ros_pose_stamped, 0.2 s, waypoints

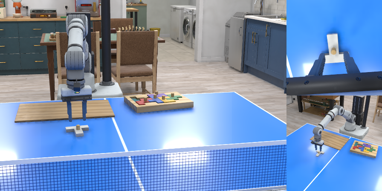R 751 -29 80, 0 0 -100, 13 -99 0, 42. Camera 2318 -30 581, -95 16 -26, 16 99 0
pose: {position: {x: 0.7514, y: -0.0291, z: 0.0805}, orientation: {x: -0.998, y: -0.064, z: 0.002, w: 0.001}}
gripper: {position: 0.0424}

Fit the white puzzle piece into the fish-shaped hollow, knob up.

pose: {position: {x: 0.7505, y: -0.0274, z: 0.0681}, orientation: {x: -0.998, y: -0.063, z: 0.002, w: 0.001}}
